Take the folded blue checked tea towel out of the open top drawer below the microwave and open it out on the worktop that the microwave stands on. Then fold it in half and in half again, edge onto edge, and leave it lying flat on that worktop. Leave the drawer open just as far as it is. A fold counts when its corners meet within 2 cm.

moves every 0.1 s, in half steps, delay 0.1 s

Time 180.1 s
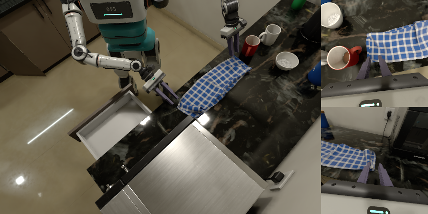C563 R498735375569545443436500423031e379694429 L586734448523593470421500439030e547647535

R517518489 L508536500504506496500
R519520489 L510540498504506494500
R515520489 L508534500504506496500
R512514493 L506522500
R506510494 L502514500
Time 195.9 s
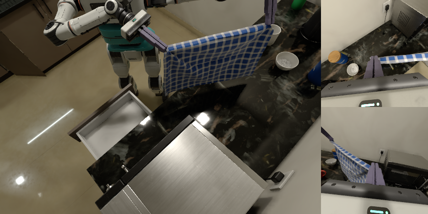C563 R491651389574528439437500423002e369655425 L596653415514583446403500475002e560659484

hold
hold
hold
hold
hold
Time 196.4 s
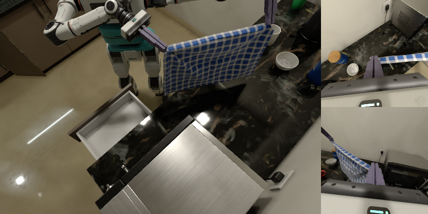C563 R491651389574528439437500423002e369655425 L596653415514583446403500475002e560659484

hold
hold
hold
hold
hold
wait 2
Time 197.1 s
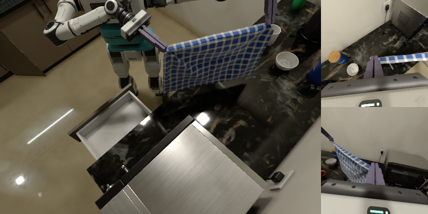C563 R491651389574528439437500423002e369655425 L596653415514583446403500475002e560659484

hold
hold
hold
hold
L504500502
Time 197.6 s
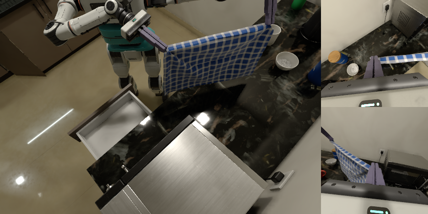C563 R491651389574528439437500423002e369655425 L596653415514583446403500475002e560659484

L506500502
hold
L502498500
hold
hold
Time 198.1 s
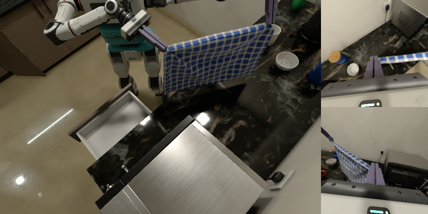C563 R491651389575528439437500422002e369655425 L597653415514583446403500475002e560659483

hold
hold
R498504498 L498502500
R488524495498500500500 L490514498
R480546491498498498500 L480526493
R479556483 L479530485
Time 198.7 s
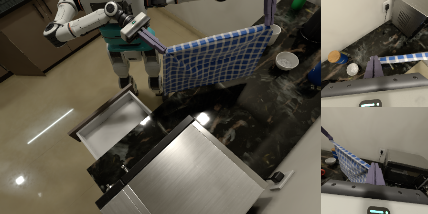C563 R489657388575527440437500422002e366659424 L595656414514583446403500475002e560661486

R483554471498498498500 L483532473498500500500
R496550452 L496536456
R507544436498500498500 L507540438496502500500
R513548435e510526498 L513546435
R513554439e514528501 L515554439496500500500e500504496
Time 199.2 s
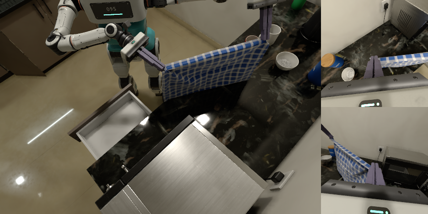C563 R488671375576525440438500421002e364670423 L594666401514582445403500475002e561664486

R513556443498500498500e520536501 L515556443494500498500
R514560445e520536503 L514558445494502498500
R514562445e526530503 L514560447494502498500
R512560444498502498500e526532505 L514562447494502498500
R512562446 L514562449494502500500
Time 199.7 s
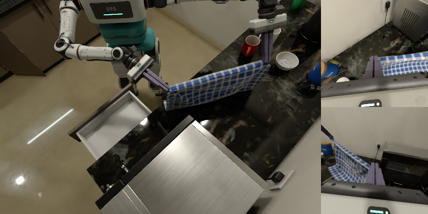C563 R492687359577523440438500421002e370679424 L598683386514580441403500477002e561665485

R512562446 L514560447496502500500
R514562447 L514562447496502498500
R514562447 L514562447494502498500
R514564447498500498500 L514562449
R512558450 L514556453496500498500
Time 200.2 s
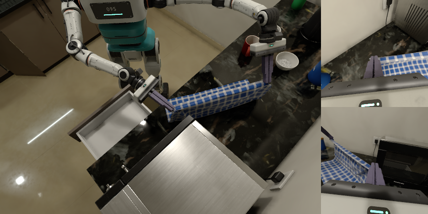C563 R496703346577522440438500421002e379683426 L601699372514578438402500478002e560666480

R507532468 L509534470
R503504488
L500498502
hold
hold
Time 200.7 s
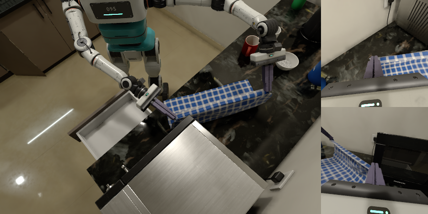C563 R497709340577521439438500421002e388682429 L602705367514577437402500478002e559667475

hold
hold
hold
hold
hold
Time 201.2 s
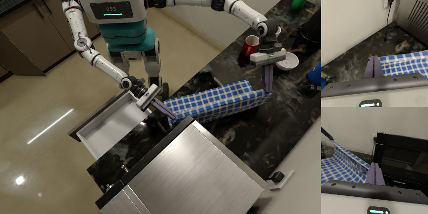C563 R497709340577521439438500421002e388682429 L603705367514577437402500478002e559667475

hold
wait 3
R500516508 L500516506
R499532520 L499530516
R494530536502502502500 L494528534506498502500
R488518552504504504500 L488520552512496505500
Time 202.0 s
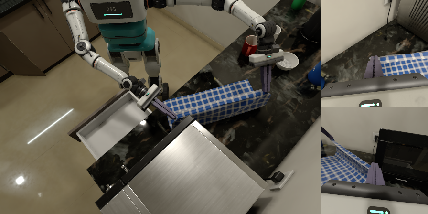C563 R497714345576522439438500422002e384691430 L602710371514578439403500477002e560668479

R482514553504504504500 L485520557512496503500
R484518551504504506500 L485526557512498503500
R490522552506504506500 L488530556512498505500
R492522548506506504500e500574540 L488530552510500502500
R493514528e510566540 L493518532506500500500
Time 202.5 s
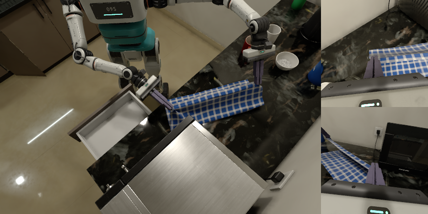C563 R493719360572529437434500425002e377708435 L598717386514584448403500475002e561669491

Re507526518 L498506510
R500502498
hold
hold
hold
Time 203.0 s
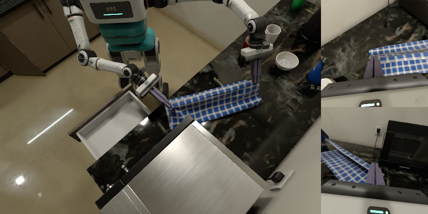C563 R492720360572529437434500425002e378711437 L598718388514585449403500475002e561669492

hold
L502500498
hold
hold
hold
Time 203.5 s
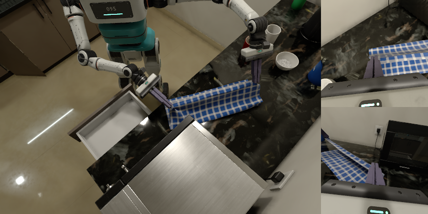C563 R493720360572529437434500425002e378711437 L598717388514585448403500475002e561669492

hold
hold
hold
R501464482 L503462482498500500500
R504428464498500500500 L506424462494500500500
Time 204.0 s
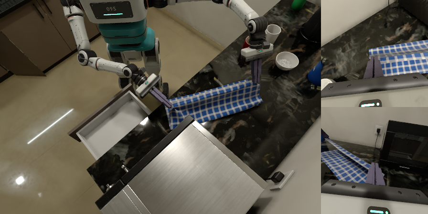C563 R493717359572528437434500425002e378709436 L598714386514584448403500475002e561669490

R504418458498500498500 L506412454494500498500
R504418458 L506414456494500498500
R506418460496500496500 L506416456492500498500
R504420460494500496500 L506418458492500496500e484472453
R504420458492500492500 L506418458490500496500
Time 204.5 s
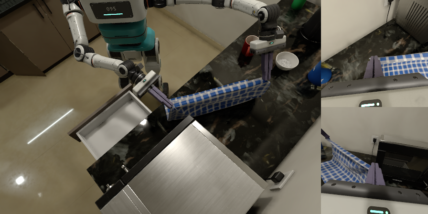C563 R494694347573525436434500425002e383693430 L600691374514581442403500475002e558664475

R504420460492500490500 L506416460488500495500
R502422462490498490500 L504422462488500495500
R504424466490498492500 L504422466488498495500
R501430476494500494500 L503428476492498498500
R501436488 L503436488494500498500
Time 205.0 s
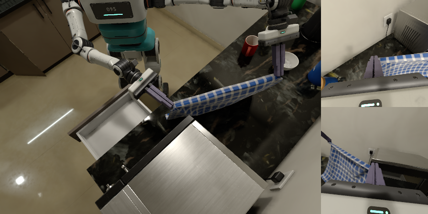C563 R495673338576514436435500424002e387679428 L601669365517574435403500475002e553654464

R500440494 L502438496494500498500
R500444498e502452498 L502444500496500498500
R500466500 L500466500
hold
R500502498
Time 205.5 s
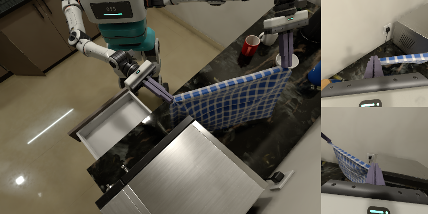C563 R495662337575514436435500424002e388670428 L601657364517572433403500475002e549647460

hold
hold
L500498500
hold
hold
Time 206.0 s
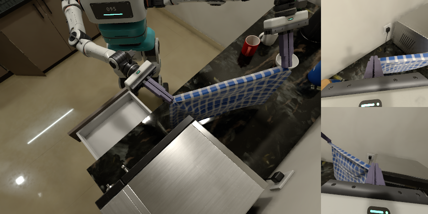C563 R495662337575514436435500424002e388670428 L601657364517572433403500475002e549647460

hold
R498500498
hold
hold
R500500500
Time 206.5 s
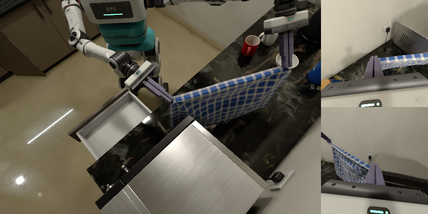C563 R495662337575514436435500424002e388670428 L601657364517572433403500475002e549647460

hold
hold
hold
hold
hold
